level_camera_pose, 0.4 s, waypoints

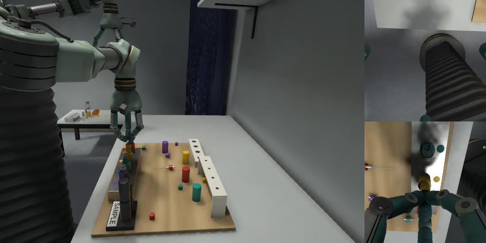R -157 276 625, 0 100 0, -94 0 35, 3, tips 0 -10 146, 8 4 146, -9 5 146. L -301 39 1012, 0 100 0, 61 0 -79, 142, tips 0 82 147, 71 -41 147, -71 -41 147. Base. Camera 400, 1 33 94, 100 -4 0
R461569406500600500406500535003t500500500i500500500m500500500 L425510503500600500561500421142t500500500i500500500m500500500 B500500500

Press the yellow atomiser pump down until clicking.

R461572406500600500406500535005t500499500i501501501m499501500
